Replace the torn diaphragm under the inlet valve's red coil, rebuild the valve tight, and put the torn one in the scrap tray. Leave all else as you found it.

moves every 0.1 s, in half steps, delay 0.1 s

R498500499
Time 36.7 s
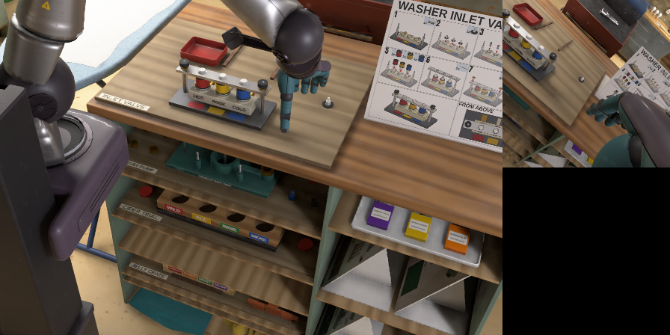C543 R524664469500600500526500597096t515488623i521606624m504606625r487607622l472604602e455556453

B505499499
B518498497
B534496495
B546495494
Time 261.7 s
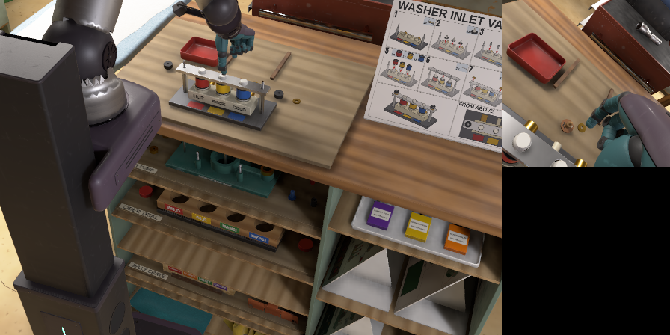C543 R495708570500600499528501596039t515510618i515584621m506544574r490540566l478538559e453578528

R546500549500466500500t501511491i501491490
R538504543500470500500t501510497i502490497
R530508534502474501500t500502499i500497499
R524516525502478501500t500504499i501496499m500500497r500500498l500501499
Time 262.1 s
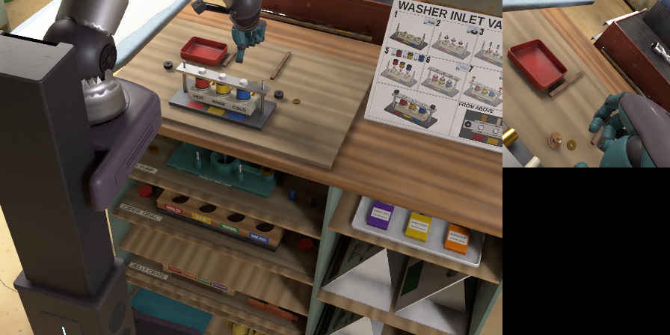C543 R503709578500600499509501600020t517523606i517571608m506544574r490540566l478538559e463583529

R521524523503478500500t501500500i500497500m501500500r501500500l500501501
R520534520501476498500t500501500m500500501r500500501
R517536520500476500500i500500501r500500501
R516534519500478500500t500505499i501496499m500500499r500500499l501500499
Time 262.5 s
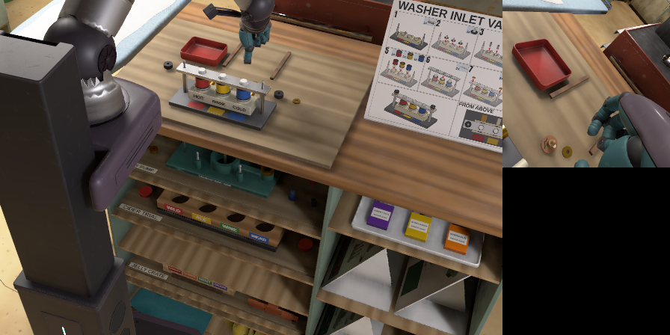C543 R506714582500600499496501600018t517523606i517569608m506544575r490540566l478539560e467589532

R515534516500480500500t500502500i500499500m500500499r500501500l501500500
R515536513500478500500t500503500i500496499r500500499l500500499
R515540516500476500500t500499501i499502501m500500501r500500501l500499500
R515540516503476500500
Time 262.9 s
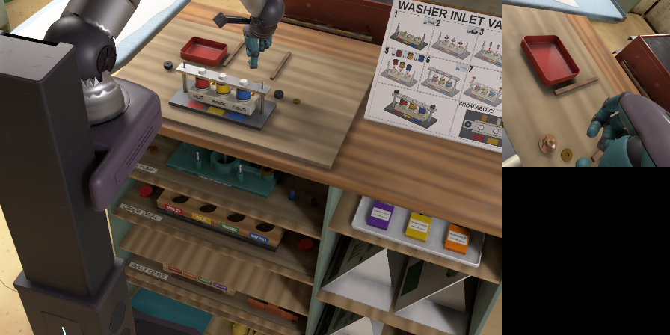C543 R508719585500600499485501599014t517526606i517566607m506544573r490540565l479539559e470594534

R514538515503478500500
R512536511502480501500
R508538509500480500500
R508542509500478500500l500501500
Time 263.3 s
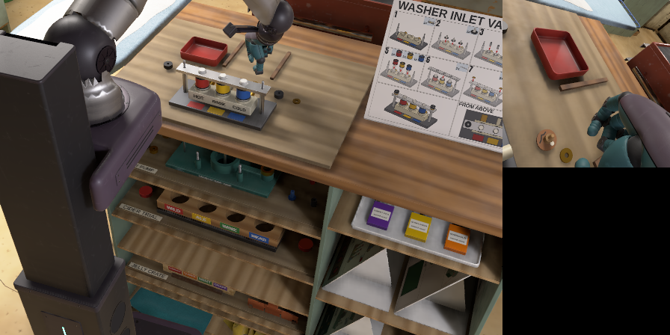C543 R510725588500600500473500596016t517525607i517569608m506544574r490540566l479538559e474602537

R507540508500480500500
R506534505500482500500
R503522502
hold
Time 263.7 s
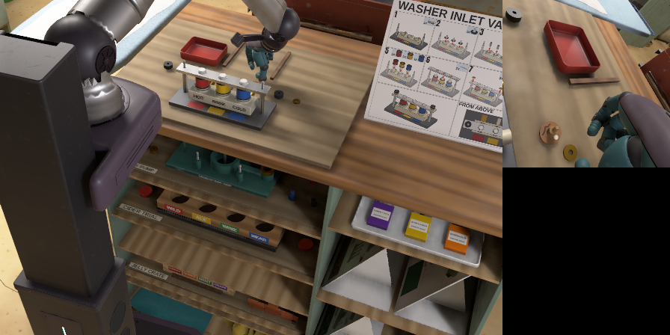C543 R512731589500600499463501593016t517525607i517569608m506544574r490540566l479539559e477610539

hold
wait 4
R500498500
hold
hold
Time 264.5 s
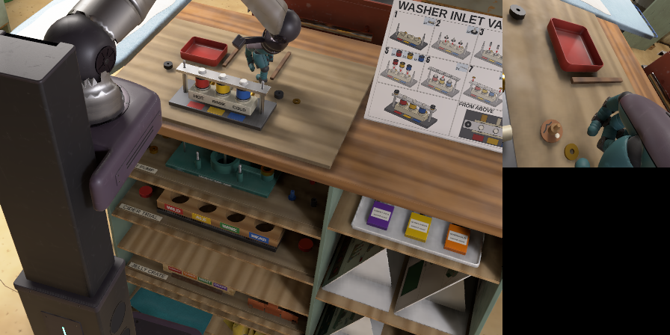C543 R512732589500600499462500592016t517525607i517569608m506544574r490540566l479539559e478611539

hold
R497512498
R497524498
R497534498
R497534498
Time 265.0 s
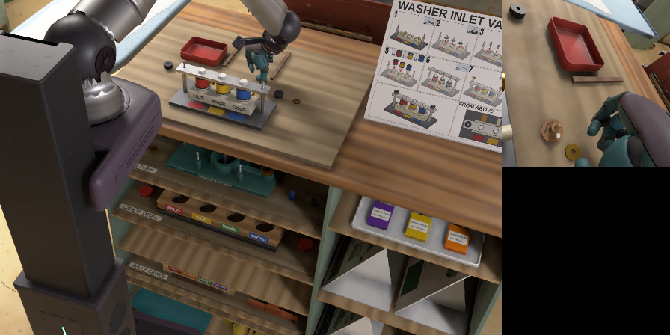C543 R511734589500600499462501592016t517525607i517569608m506544574r490540566l479539559e478614539

R497528498
R498522499
R498514499
hold
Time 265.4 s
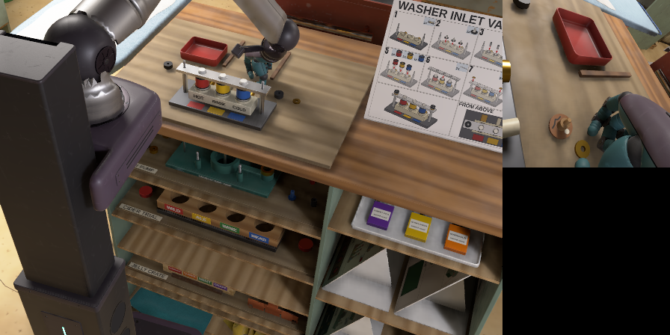C543 R511739589500600499462501592016t517525607i517569608m506544574r490540566l479539559e479617540

hold
Rt501505500i501495500
hold
hold
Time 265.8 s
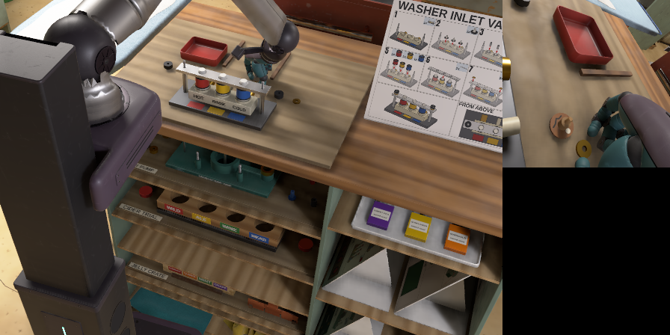C543 R511739589500600500462500592011t517528607i518565607m506544574r490540566l479539559e479617540

Rt500502500i500495501
hold
Rt500502500i500495501
Rt500503500i501495500
R501502496t500501500i500497500
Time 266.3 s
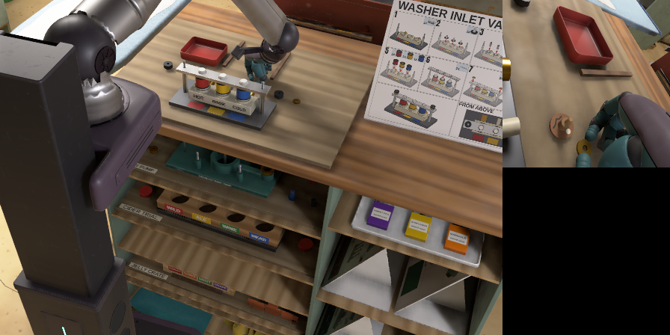C543 R511739590500600500462500592006t517531607i518560608m506544574r490540566l479539559e479617540

Rt500501498i500498498m500500499r500500499
Rt500503497i500496497m500500497r500500497l500500498
Ri501496498
Rt500504498i501494498m500500497r500500497l501500497
Rt500504498m500500497r500500497
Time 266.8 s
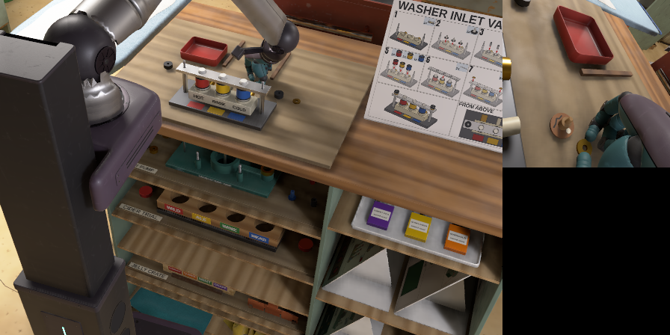C543 R511739589500600500462500592006t518532606i518561608m506544572r490540564l478539558e479617540

Rt500505498i501493497m500500497r500500497l501501498
Ri501492497m500500497r500500497l500500498
hold
Rm500500497r500500497l500500498
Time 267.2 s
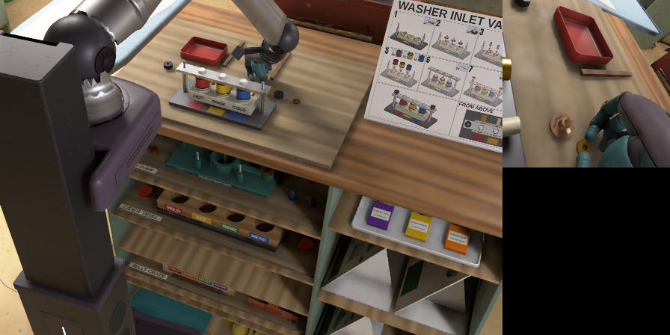C543 R511739589500600500462500592006t518532606i518561608m506544568r490540561l479540555e479617540

hold
R500498497m500500497r500501498l500501498
R498492496
R494472495
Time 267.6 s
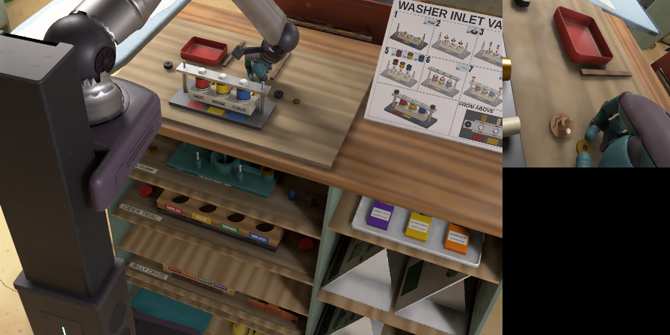C543 R511739589500600500462500592006t518531607i518560608m507544565r491541558l479540553e479617540

R485450494m500501498r499501499l500501499
R470438490
R455440484
R433436476t500506497r500501499
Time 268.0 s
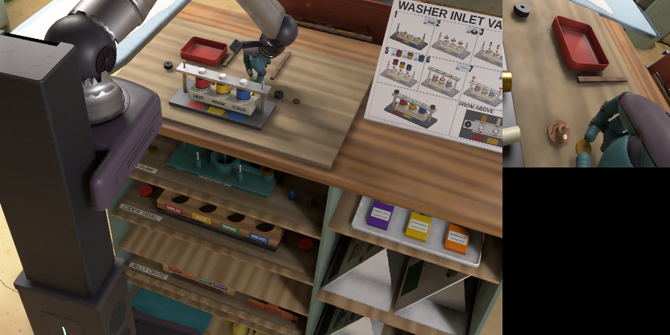C543 R508732588500600500462500592006t518531607i518560608m507545563r490542557l478541552e476609539

R414430469
R397422464
R387420462
R381426460
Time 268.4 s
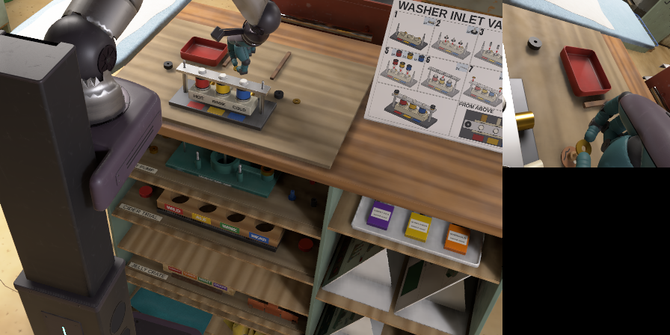C543 R495721584500600500462500593006t518531607i518560608m507545563r490542556l478542551e467593536

R379432458
R386446459
R397458461
R418478470
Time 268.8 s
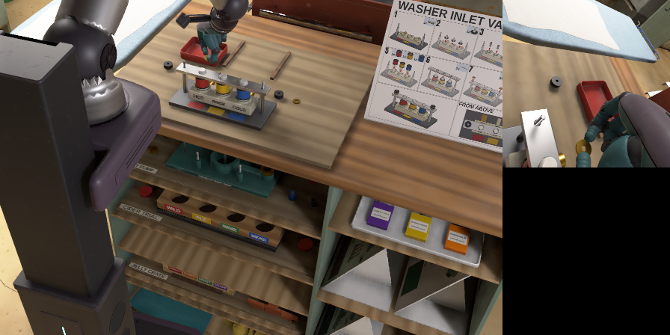C543 R479712579500600500462500593006t518531607i518560608m507545563r490542556l478542551e459583531

R439494478
R465502487
hold
R494500495
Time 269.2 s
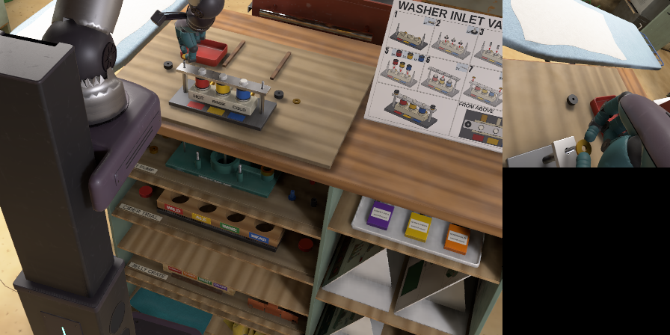C543 R468710575500600499462501593006t518531607i518560608m507545563r490542556l478542551e453578528

hold
hold
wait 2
R501502498498500506500
R503506500496500509500
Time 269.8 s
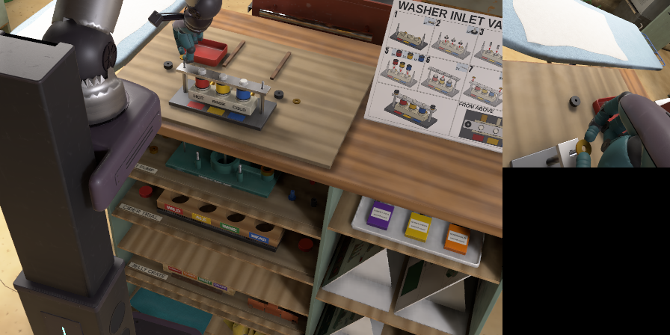C543 R467710574500600499462501592006t518531607i518560608m507545563r490542556l478542551e453578528

R503510500496500509500
R501514498
R500514497
R500514497
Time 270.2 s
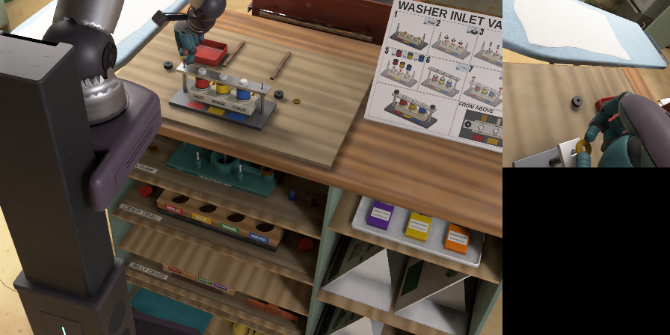C543 R467711574496600497462501592006t518531607i518560608m507545563r490542556l478542551e455580529

R501514498
R501514498
R501514498
R500514497
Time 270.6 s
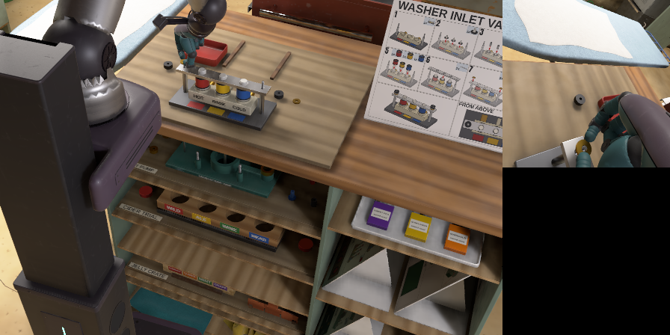C543 R467714574495600497462501592006t518531607i518560608m507545563r490542556l478542551e456582531

R500514497
R500514497
hold
hold
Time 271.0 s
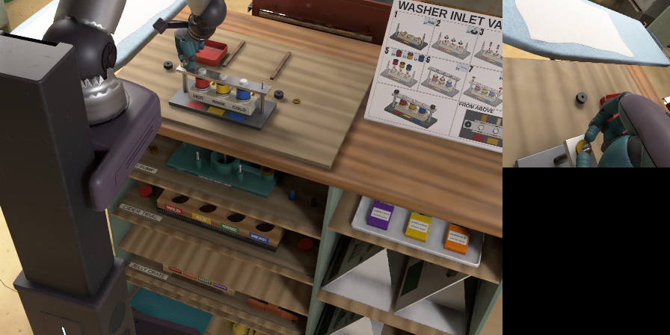C543 R467716574495600497462501592006t518531607i518560608m507545563r490542556l478542551e457584532

hold
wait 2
Rt500504498i501494497
Rt500502499i500497499
Rt500499500i500501500
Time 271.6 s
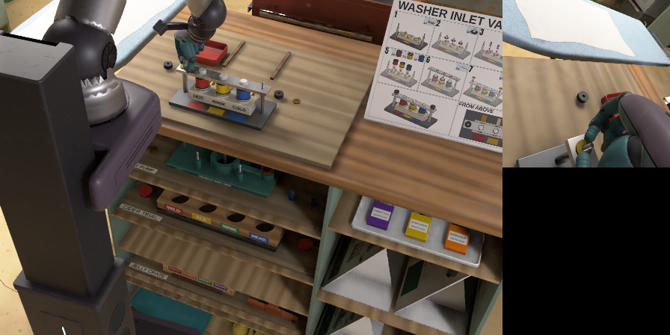C543 R467717574495600497462501592006t518531607i518560608m507545563r490542556l478542551e457584532

Rt500497501i500503500
Rt500494501i499506500
Rt500496500i499507500m500499505r500498503l500499503
Rt500498499m500498507r500498506
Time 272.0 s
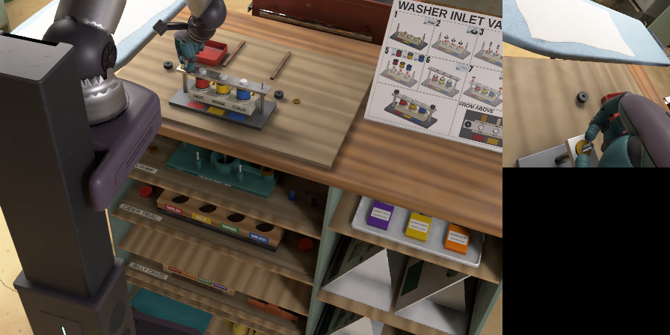C543 R467717574495600497462501592012t517527608i517564609m507545563r490542556l478542551e457584532

Ri500502499m500499509r500500505
R501498498t500499499i500501499r500500503l501498503
R501484498m500501504r500500502l501498503
R501466498i500501500m500500502r500500502l501499503
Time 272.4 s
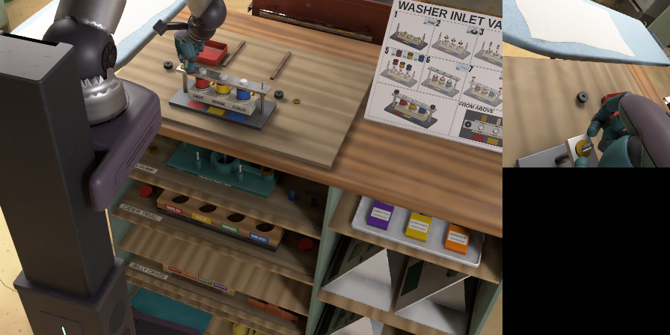C543 R467717574495600497462501592014t517526607i517568608m507543572r490541562l478540555e457584532

R500450497m500500502r500500502
R502444497r500500502l500500502
R515448496r500500502
R535462496l500500502
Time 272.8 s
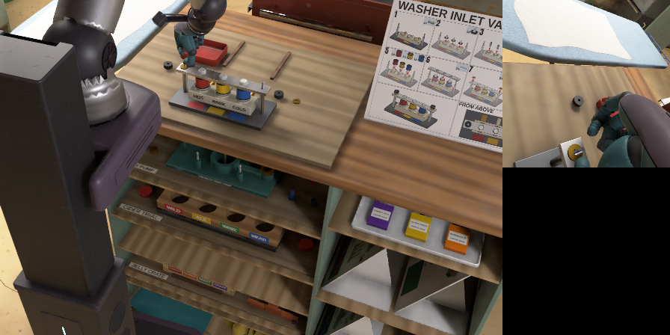C543 R467710574496600497462501592016t518525606i517568608m507543574r490541565l479539558e454578528

R566484494r500500501
R598506492501500498500
R622522490
R632528490502500497500
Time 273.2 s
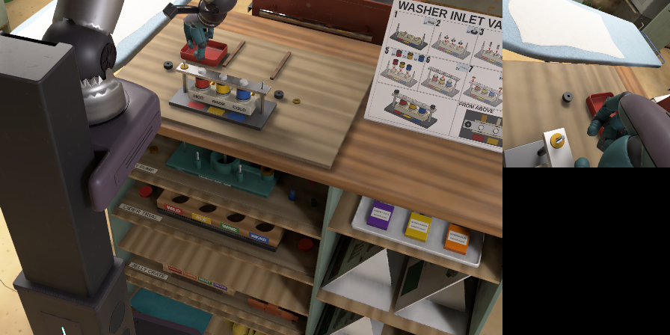C543 R475707574496600497462501592016t518525606i517568608m507543574r490541566l479539560e457578527

R634530489
R630530489
R613528488
R593524491501500498500
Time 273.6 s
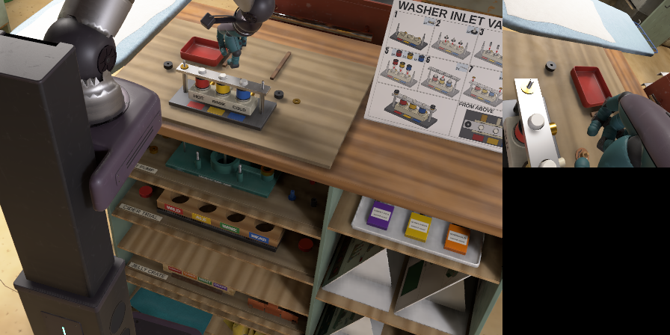C543 R496712573497600498462500592016t518525606i517568608m507543574r490541566l479539560e468586530

R583528492502500497500
R585534493
R596548491e564566500
R608558492501500496500
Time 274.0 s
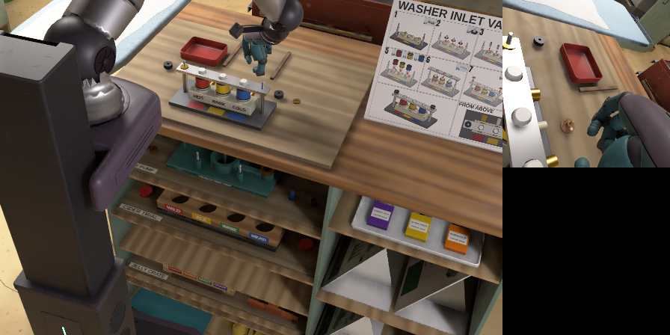C543 R513717572498600499462500592016t518525606i517568608m507543574r490541566l479539560e479597531

R613564491
R612566490
R596556491
R575546493502502497500
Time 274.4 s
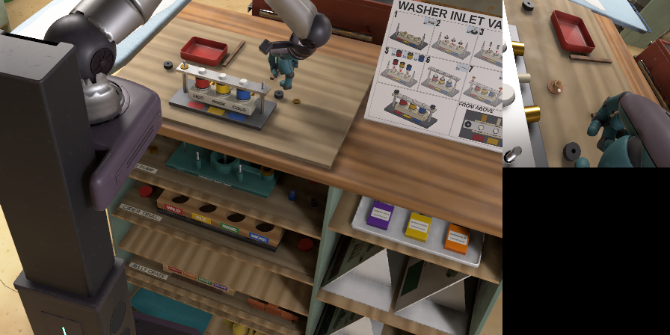C543 R528726572499600499462501592016t518525606i517568608m507543574r490541566l479539560e487608531

R548528496
hold
R510504497501500498500
hold
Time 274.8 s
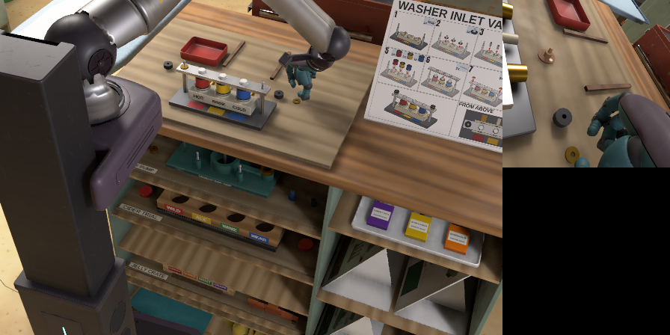C543 R538732571500600500462500593016t518525606i517568608m507543574r490541566l479539560e493617529

hold
hold
R498510499
R498522499
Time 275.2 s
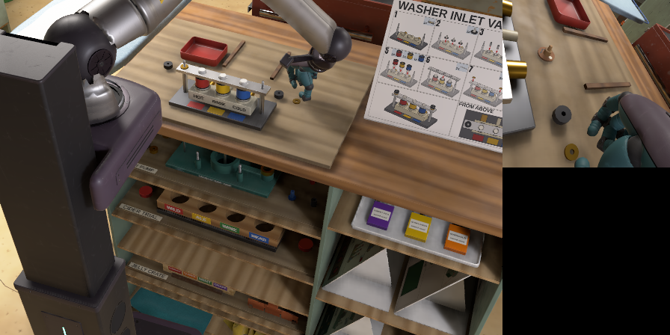C543 R539732571500600500462500593016t518525606i517568608m507543574r490541566l479539560e494618529

R497532498
R497534498
R497530498
R498524499
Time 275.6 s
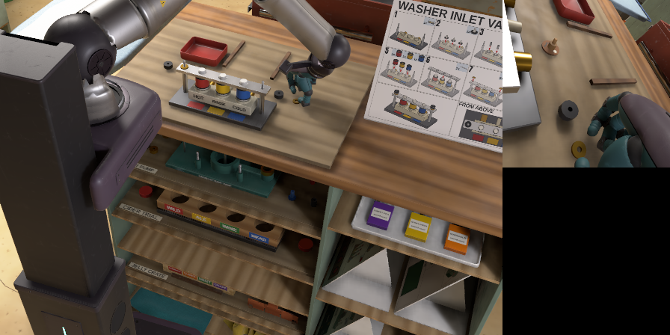C543 R538737571500600500462500593016t518525606i517568608m507543574r490541566l479539560e494621529

hold
hold
hold
Rt500505500i500495500
hold
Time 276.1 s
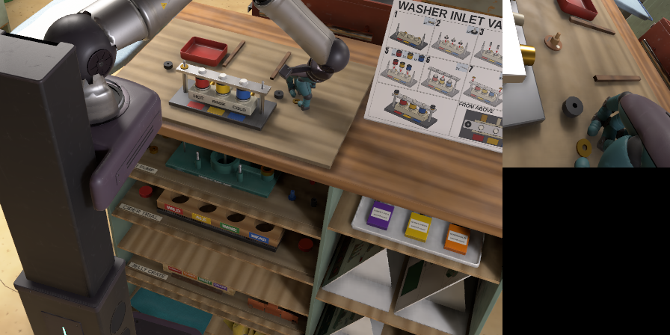C543 R538739571500600500462500593016t518525606i517568607m507543574r490541566l479539560e495623530

hold
Rt500502500i501496501
Ri501496501
Rt500502500i500496501
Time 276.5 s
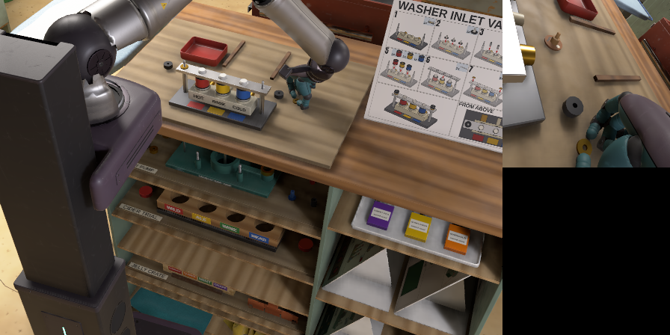C543 R538739571500600500462500593008t518531607i518562608m507543574r490541566l479539560e495623530

Rt500503500i500495500
Rt500501500i500499500
Rt500502498i500497498m500500499r500500499l500500499
Rt501504497i501495497m500500497r500500497l501500497
Rt501503498i501496498
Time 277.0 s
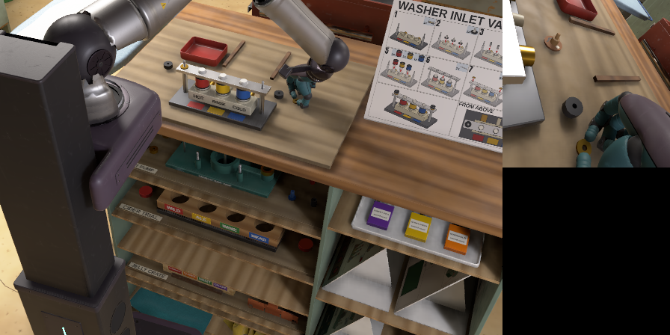C543 R538739571500600500462500593006t517531607i518560608m507543574r490541565l478539559e495623530

Rm500500497r500500497
Rt500504498i501495498m500500497r500500497l500500497
Ri501494497m500500497
Rt500505497m500500497r500500497
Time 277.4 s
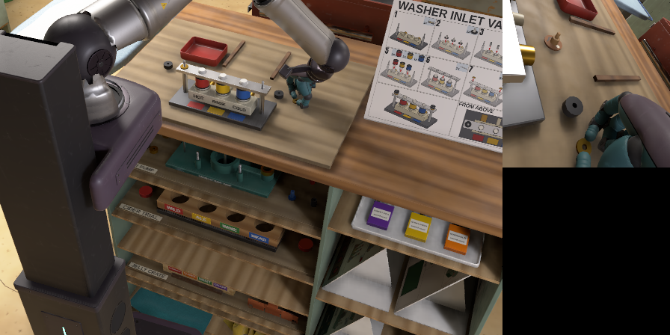C543 R538739571500600500462500593006t518532607i518561608m507544570r490541562l479539556e495623530

Rm500500497r500500497l501501498
hold
Rm500500497r500501497l500501498
R498496499
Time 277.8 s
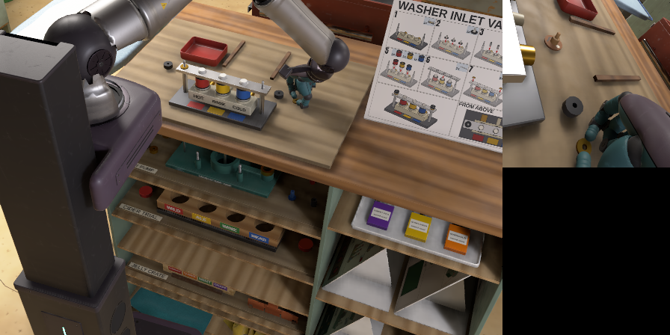C543 R538739571500600500462500593006t518532606i518561608m507544566r490541558l479540553e495623530

R497488498
R487464491m500501498r499501499l500501499
R476434482
R455410467
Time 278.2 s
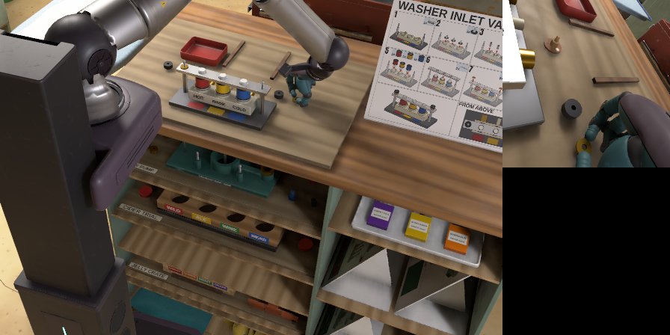C543 R537735570500600500462500593006t518532606i518561608m507544563r490542556l478541551e494619530

R438398457e458380486
R423392446
R418394442
R420404444
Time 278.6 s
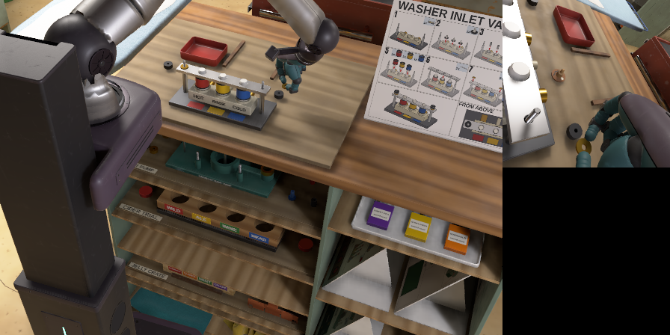C543 R527719563501600500462500593006t518532606i518561608m507545563r490542556l478541551e486599527

R427422447
R440454456
R455482467
R471498479
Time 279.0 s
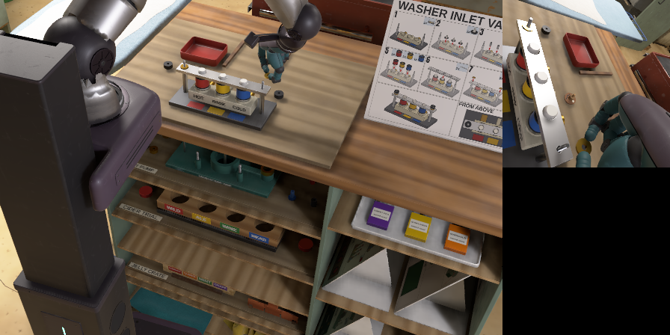C543 R517710556501600500462500593006t518532606i518561608m507545563r490542556l478541551e480587523

hold
hold
hold
hold
R500500497500500503500
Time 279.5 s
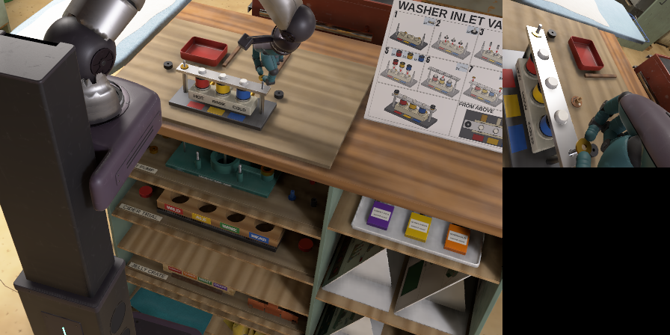C543 R515710554500600500462500593006t518532606i518561608m507545563r490542556l478541551e479586523

R500502497498500509500
R502506497497500515500
R502508497
R501508498498500509500
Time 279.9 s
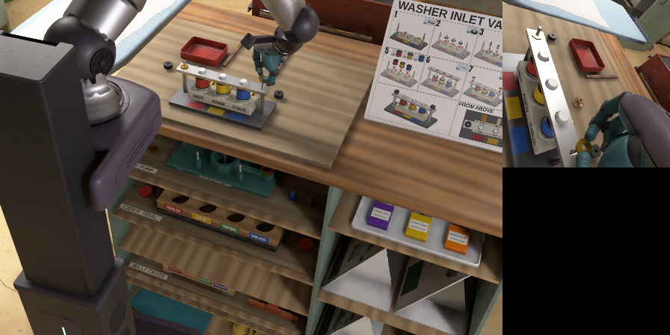C543 R515711554495600498462499593006t518532606i518561608m507545563r490542556l478541551e481589523

R500506500
R498508499
R498510499
R498512499
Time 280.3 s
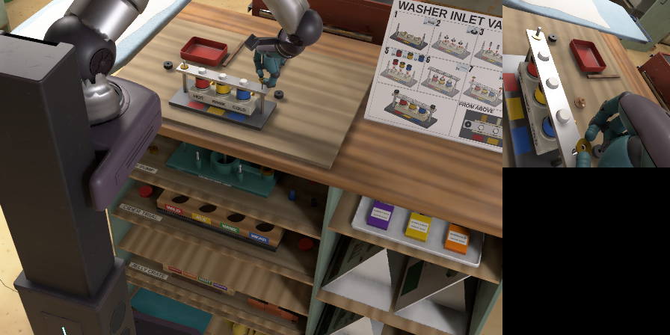C543 R515712554493600498462499593006t518532606i518561608m507545563r490542556l478541551e482590524

R498512499
R498512499
R500512497
R500514497
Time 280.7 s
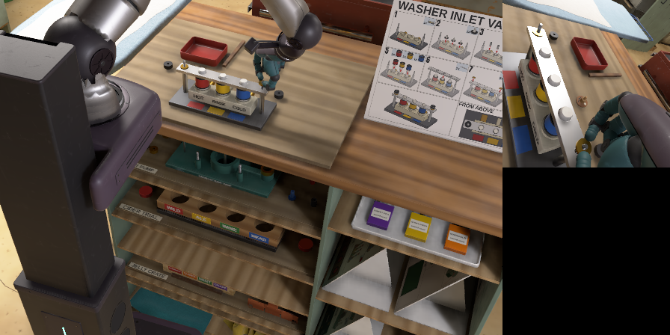C543 R515714554493600498462499593006t518532606i518561608m507545563r490542556l478541551e483592524

R500514497
R498514499
hold
hold
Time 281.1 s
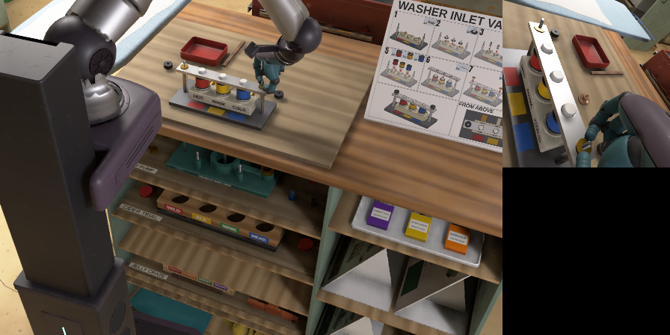C543 R515717554493600498462499592006t518532606i518561608m507545563r490542556l478541551e484593525

hold
R500500497
hold
Rt499505497i501493497r500501499l500501499
Rt499503498i501495498
Rt500501499i500498499r500501500l501500500
